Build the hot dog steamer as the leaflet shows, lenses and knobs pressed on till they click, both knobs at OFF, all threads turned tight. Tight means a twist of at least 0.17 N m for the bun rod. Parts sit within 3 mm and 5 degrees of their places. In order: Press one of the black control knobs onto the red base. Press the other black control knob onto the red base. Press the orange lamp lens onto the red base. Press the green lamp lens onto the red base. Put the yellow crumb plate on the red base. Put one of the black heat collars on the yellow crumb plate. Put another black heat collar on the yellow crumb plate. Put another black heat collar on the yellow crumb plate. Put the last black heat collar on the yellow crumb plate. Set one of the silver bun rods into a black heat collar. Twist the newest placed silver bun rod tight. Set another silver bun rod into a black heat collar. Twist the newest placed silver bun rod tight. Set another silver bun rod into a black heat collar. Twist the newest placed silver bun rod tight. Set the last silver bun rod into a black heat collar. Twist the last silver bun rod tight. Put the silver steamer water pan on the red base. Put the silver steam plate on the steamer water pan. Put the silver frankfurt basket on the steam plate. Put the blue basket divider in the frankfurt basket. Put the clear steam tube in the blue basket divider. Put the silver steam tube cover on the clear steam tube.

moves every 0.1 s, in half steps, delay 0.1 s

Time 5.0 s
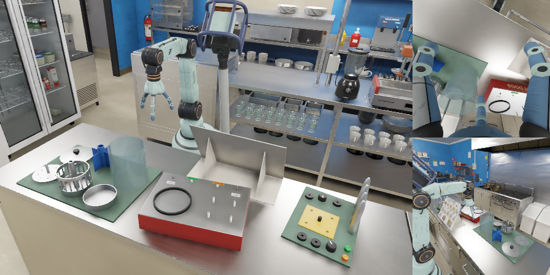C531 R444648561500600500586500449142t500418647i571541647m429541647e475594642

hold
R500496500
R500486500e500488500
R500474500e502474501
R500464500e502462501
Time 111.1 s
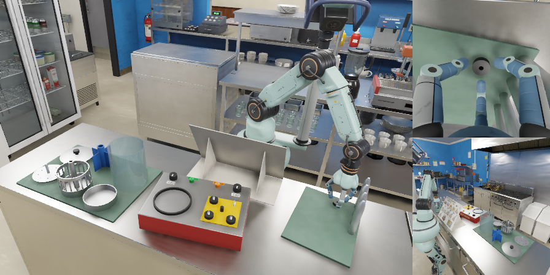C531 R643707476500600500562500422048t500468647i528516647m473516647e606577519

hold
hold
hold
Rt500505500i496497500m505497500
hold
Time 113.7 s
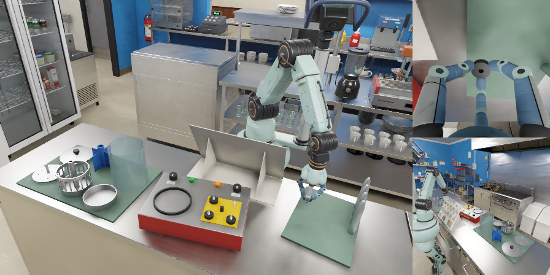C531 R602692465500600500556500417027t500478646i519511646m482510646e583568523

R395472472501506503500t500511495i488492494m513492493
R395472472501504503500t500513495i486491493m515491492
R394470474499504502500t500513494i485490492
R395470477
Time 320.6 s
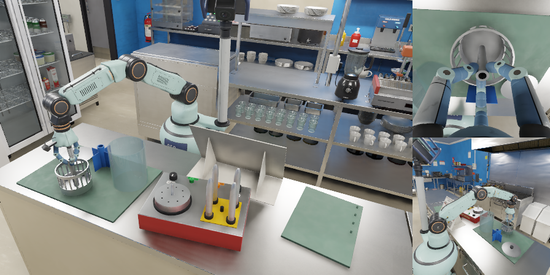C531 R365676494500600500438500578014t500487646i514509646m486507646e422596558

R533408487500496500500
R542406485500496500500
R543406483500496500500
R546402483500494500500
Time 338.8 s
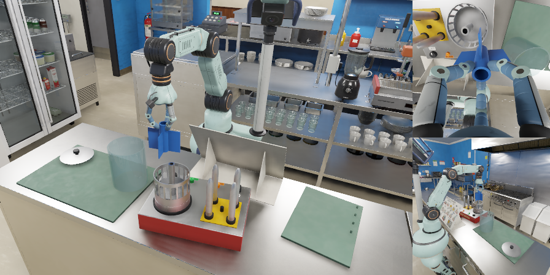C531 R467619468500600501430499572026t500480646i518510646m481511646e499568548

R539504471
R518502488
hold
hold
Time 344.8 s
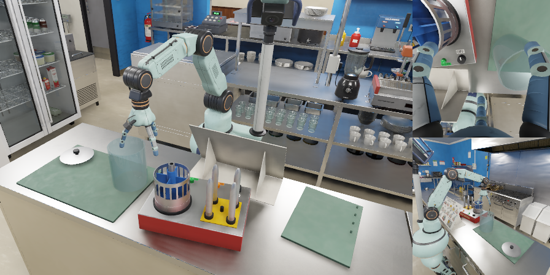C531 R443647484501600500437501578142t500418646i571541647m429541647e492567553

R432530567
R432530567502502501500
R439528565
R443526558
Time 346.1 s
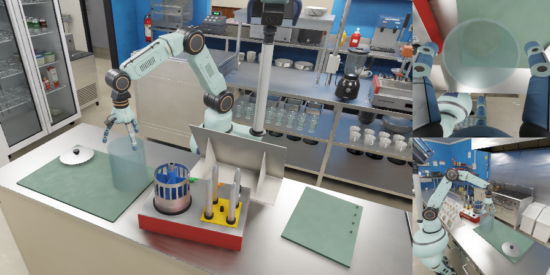C531 R420657507500600500438500578142t500418646i571541647m429541647e483567561

Rt500482488i516510489m484510489
Rt500478484i521512485m479512485
Rt500482486i517510486m483510486
hold
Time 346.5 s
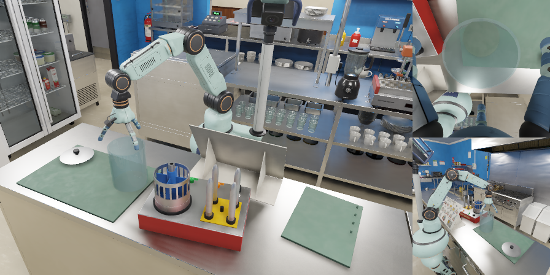C531 R420657507500600500438500578142t500397633i589552635m411552635e483567561

hold
hold
Rt500500499i501500499
R500506500t500505503i495497503m505497503
R500516500t500505504
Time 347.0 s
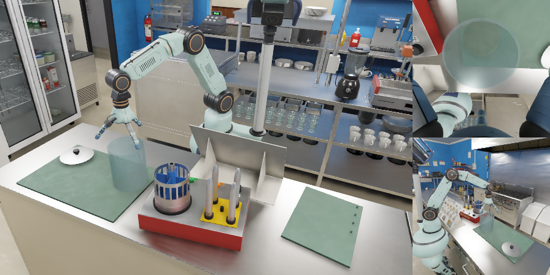C531 R420657507500600500438500578142t500391627i595555629m405555629e483567561

R500528500t500505504i495497503m504497503
R500538500t500505504i495497503m505497503
R500538500t500501501i499499501m501499501
R500530500t500504503i495497504m506497504
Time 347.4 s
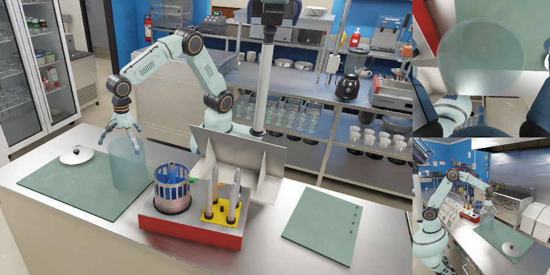C531 R420664507500600501438500578142t500398633i587550634m412551634e482568559

R500518500i499499501m502499502
R500508500t500504503i493496504m507496504
Rt500501501i501500499m500500499
Ri502501499m499501499
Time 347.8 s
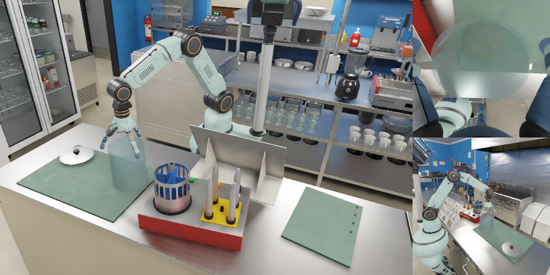C531 R420667507500600500437500578142t500401635i583548637m417548637e481569559

hold
Rt500504503i497498503m502499502
Rm503498504
Rt500504503i495497504m504498503
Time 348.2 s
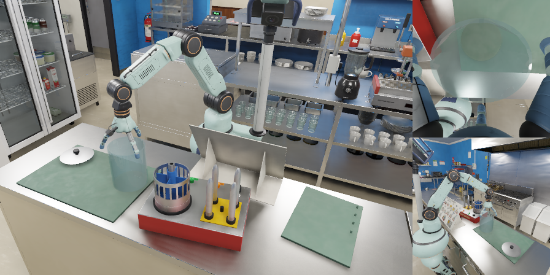C531 R420667507500600500438500578142t500403637i584548637m416549637e481569559

Rt500504503i496498504m505497504
Rt500504503i496498503m506496504
Rt500504503i495497504
Rt500504503i494497504m504498503
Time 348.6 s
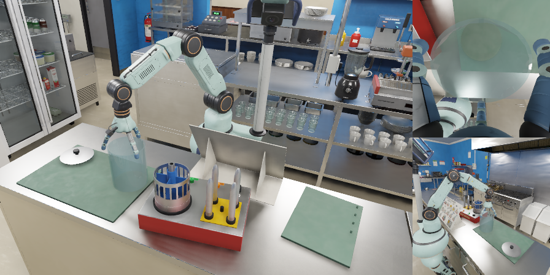C531 R420667507500600500438500578142t500408641i579545642m421545641e481569559

Rt500504502i495497503m503498502
Rt500504502i494497503m503498502
Rt500504502i495497502m503498502
Ri499500500m503498502
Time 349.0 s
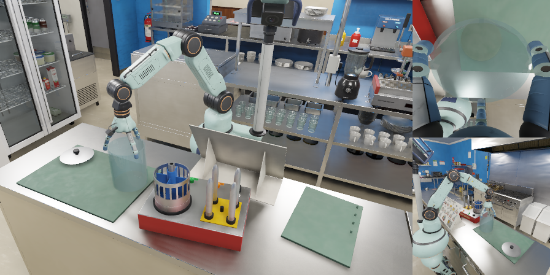C531 R420667507500600500438500578142t500413644i573542645m425543644e481569559

Rt500503502i501500500m499501499
Rt500506502i490494504m509495504
Rt500515504i476486507m522488507
Rt500522505i465480507m533481508
hold
R500492500t500522506
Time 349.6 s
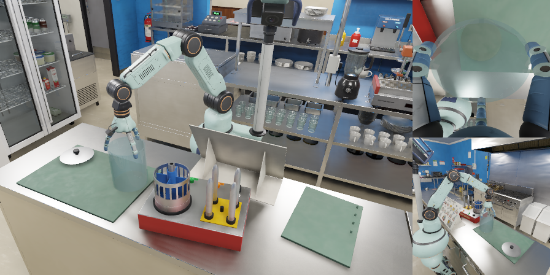C531 R420667507500600501438500578142t500417645i571540646m428542645e481569559

R502476501m530482507
R508450496
R517426485
R530410474500498500500
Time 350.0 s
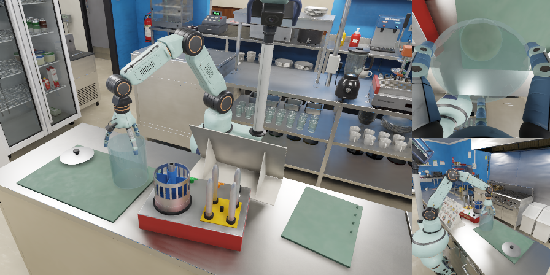C531 R421660507500600501438500578142t500416645i570540646m428541645e483568560

R540408467500496500500
R545410463498496499500
R545410463497496501500
R545412463497496501500
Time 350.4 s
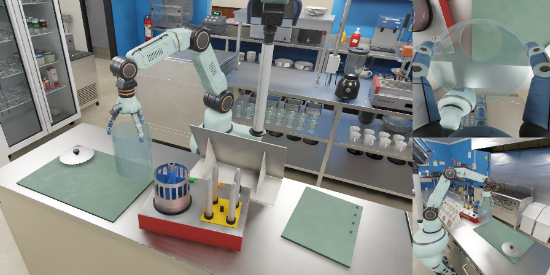C531 R429641499500600500436500577142t500416645i570540646m427541645e489564561

R548412462497494501500
R548414462496496499500
R548416462494496501500
R548418458496496502500
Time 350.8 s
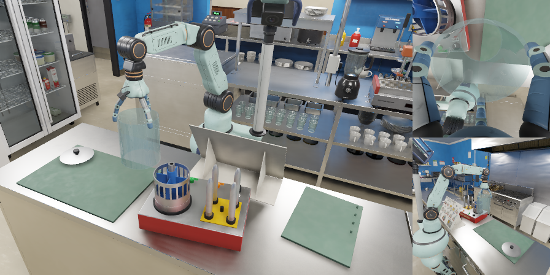C531 R440622491499600497433501574142t500416645i570540646m427541645e494563561

R552422456497496501500
R557430449496494499500
R563436444496494499500
R568450440497494501500
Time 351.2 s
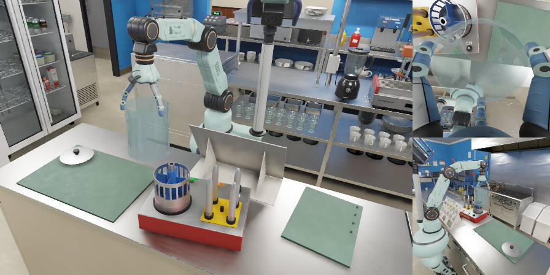C531 R451606480498600494430503572142t500416645i570540646m427541645e496564557

R572466433499494502500
R571484432499494502500
R567496434498494499500
R554502445498494499500i469482506m531483507
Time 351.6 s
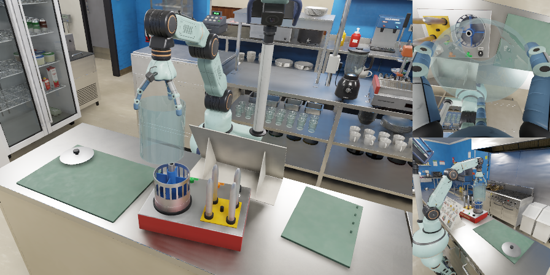C531 R467600466497600494427502568142t500416645i570540646m427541645e499569547

R538504463
R522502479
R510500492
hold
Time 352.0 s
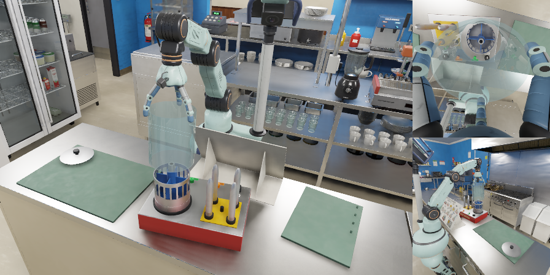C531 R474601458497600493426503567142t500416645i570540646m428541645e500574539

hold
hold
hold
R496512495503498499500
R493528488507498497500
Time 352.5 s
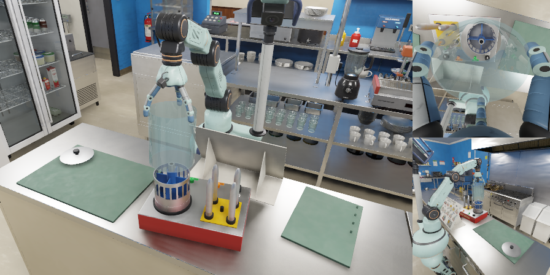C531 R474601458498600493426503567142t500416645i570540646m428541645e500574539

R491542484508500496500
R491548482508502496500
R493558488507500497500
R499562494
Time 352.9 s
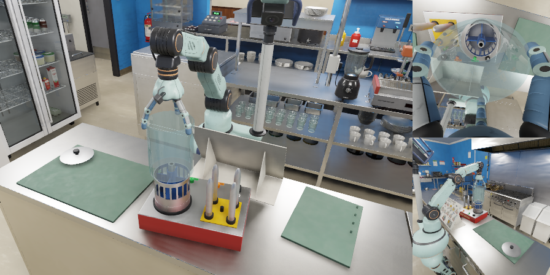C531 R472612455500600499426501567142t500416645i570540646m428541645e498579533

R502560501
R501562503
R500562500
R498562499
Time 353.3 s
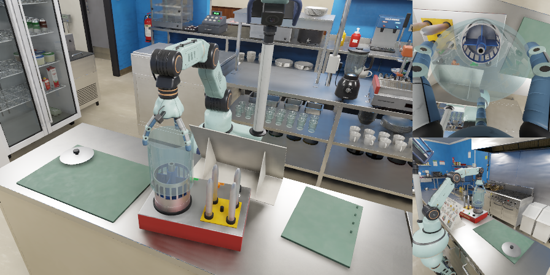C531 R472626455500600500425500567142t500416645i570540646m428541645e499576536

R500562500
R500558500
R502548501
R500532500
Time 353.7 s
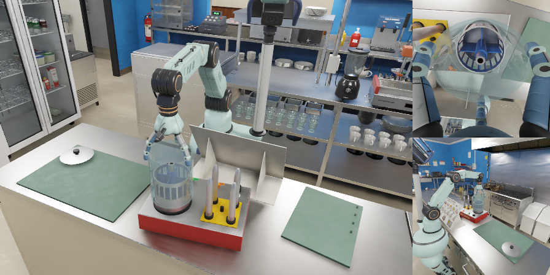C531 R472640455501600500425500567142t500416645i570540646m428541645e500575537

R500516500
hold
hold
R501496503
hold
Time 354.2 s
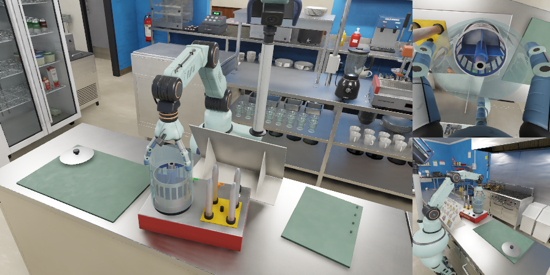C531 R472643455500600500425500567142t500416645i570540646m428541645e500575537

hold
R501506503
R501512503
R501514503
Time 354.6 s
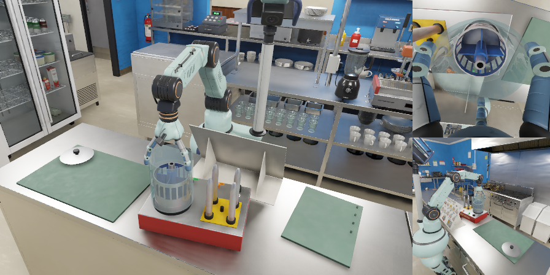C531 R472644455500600500425500567142t500416645i570540646m428541645e500575538

R500512500
R500512500
R500512500
Rm530482507
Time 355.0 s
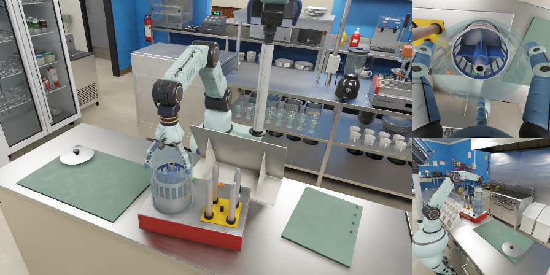C531 R472647455500600500425500567142t500416645i570540646m428541645e500575538

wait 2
R500502500t500511504i485491505m515491505
Rt500501500i500500501m501500500
R499500502t500498500i502501500m498501500
Rt500497499i503502499m497502499
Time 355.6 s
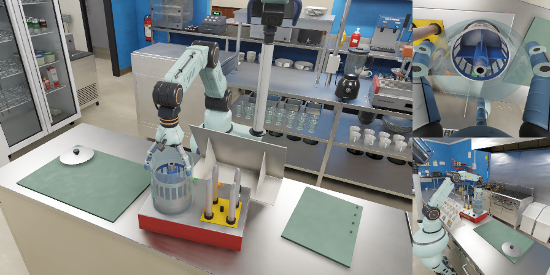C531 R472648455500600500425500566142t500414644i572541646m426542644e500575537

Rt500492495i507504495m493504496
R500500500t500486490i513508490m489507492
Rt500490492i510506492m492505493
Rt500497497i505503495m496503496
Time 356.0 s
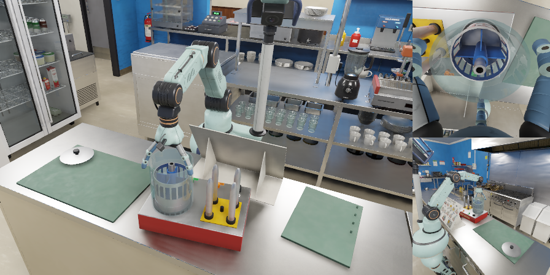C531 R472648455500600500425500567142t500403637i582547639m417547639e499575537

Rt500501501i501501499m500501499
Rt500502502
hold
hold
R500492500
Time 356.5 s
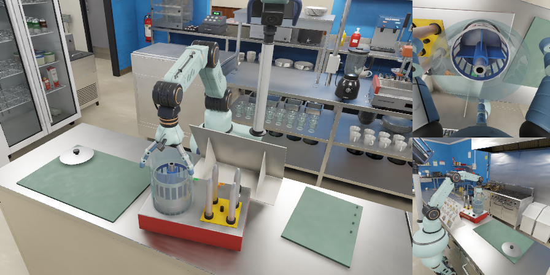C531 R472648455500600500425500567142t500403637i584549637m416549637e499575537

R500478500
R500468500
R500468500
R500476500
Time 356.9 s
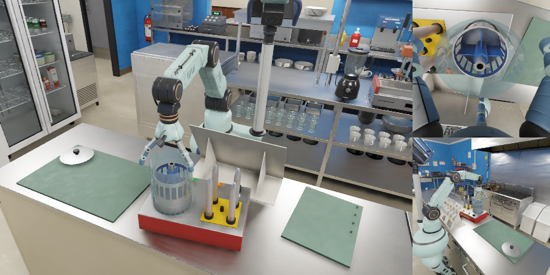C531 R472644455500600500425500567142t500403637i584549637m416549637e500575538

hold
R500498500
hold
hold
R495492504502502501500t500513508i489494508m510494508
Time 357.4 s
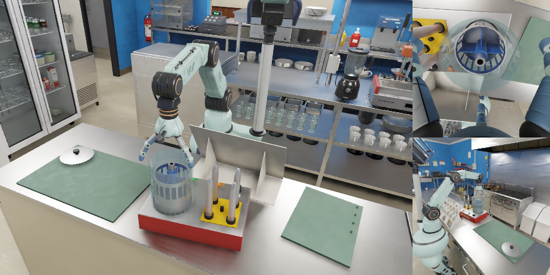C531 R472641455500600500425500567142t500403637i584549637m416549637e500574538

R485484511
R465484527500502500500t500512507i489494508m511493508
R443488544500504500500t500508503i489494504m512493504
R426490556500506500500t500506501i489494502m512493502
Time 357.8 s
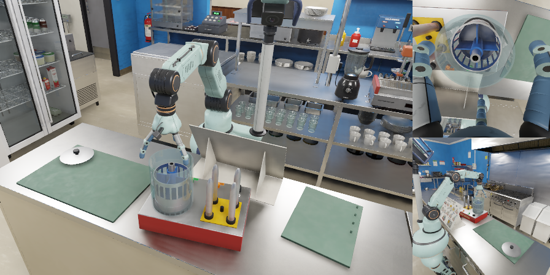C531 R469639458500600500426500567142t500416645i575543644m425543644e499573540

R417494562500508500500t500505501i490494501m510494501
R413500564500508500500t500504500i490494500m510494500
R414508565500506500500t500505500i490494500m510494500
R414518565502504501500t500510500i490494500m510494500
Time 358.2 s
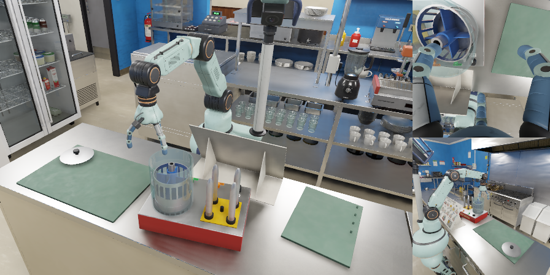C531 R451637471501600500430500571129t500423647i561535647m439535647e493570547

R416526566502504501500t500510500i490494500m510494500
R417534564500504500500t500510500i490494500m510494500
R419540561500504500500t500508500i490494500m510494500
R422544558501504503500t500508500i490494500m510494500
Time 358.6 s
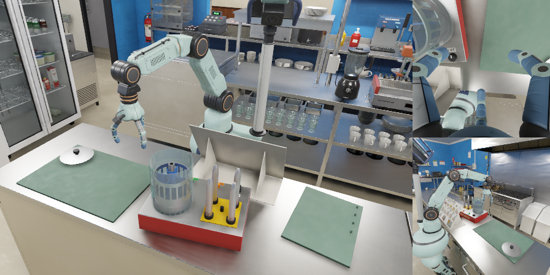C531 R433643485501600500432501574101t500435647i548528647m452527647e487569552

R423548559501504503500t500509500i490494500m510494500
R425550560t500510500i490494500m510494500
R422552561500502500500t500510500i489494500m511494500
R423550559t500509500i495497500m505498500
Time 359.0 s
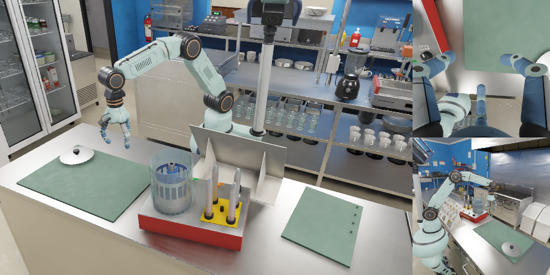C531 R416653498501600500434500575075t500447647i536521647m464520647e479572555

R423552559502502501500t500512500i495497500m505497500
R424552557t500512500i497498500
R424552557501502503500t500512500
R426552558499502502500t500505499i492495498m508495498
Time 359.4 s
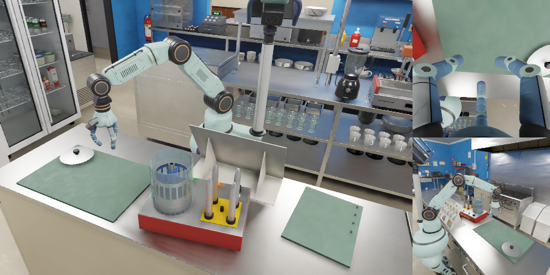C531 R399664511501600500435500576055t500461647i529517647m471517647e468577557

R425554560499502502500t500504500i499500500m501500500
R424552557m499501500
R424552557502502501500t500501500
R426552558
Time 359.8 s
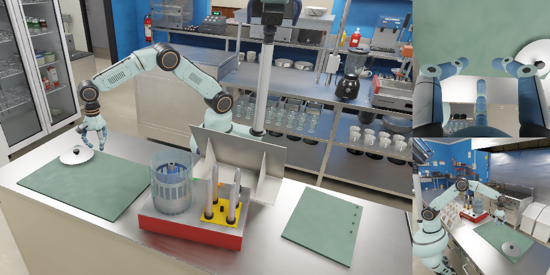C531 R382676524500600500436500577045t500468647i526515646m474515646e457586560

R425554560
R427550557499502502500
R433546551
R450534538
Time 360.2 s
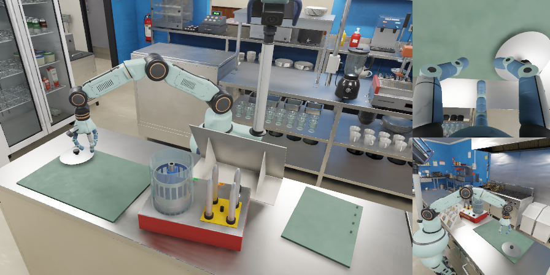C531 R366687537501600500437500578048t500468647i527516647m473516646e444599565

R468524526
R485512511
hold
hold
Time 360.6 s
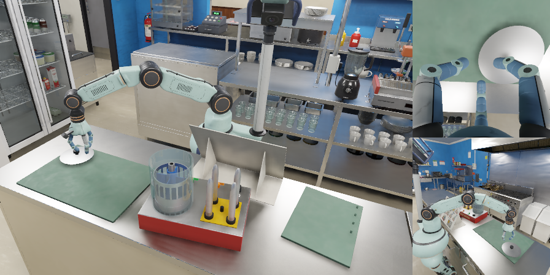C531 R358693543500600500437500578048t500468647i527516647m473516646e439607567

hold
B500498500
B499492500
B498483500
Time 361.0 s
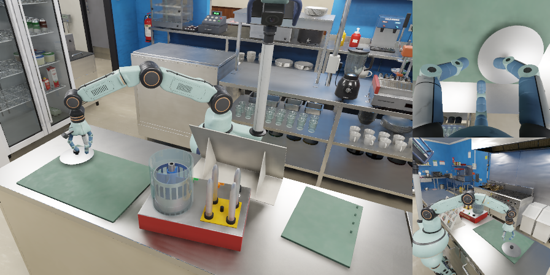C531 R358693543500600500437500578048t500468647i527516647m473516646e439607567

B497476500
B496472500
B496472499
B497475499
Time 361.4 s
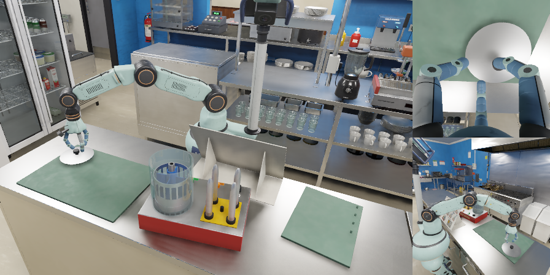C531 R350693548500600500437500578048t500468647i527516647m473516646e431607572

B498482500
B499490500
hold
hold
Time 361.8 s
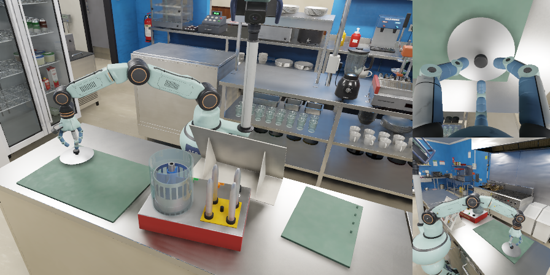C531 R343693553500600500437500578048t500468647i527516647m473516646e424607577

hold
hold
hold
hold
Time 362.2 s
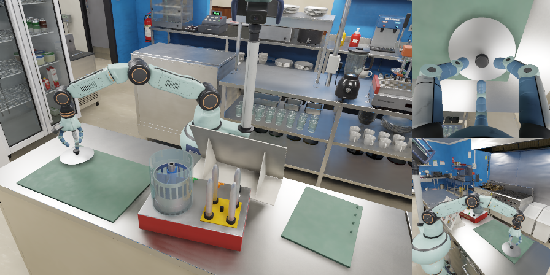C531 R343693552500600500438500578048t500468647i527516647m473516646e424607577

hold
R500512500
R500524500
R502536501
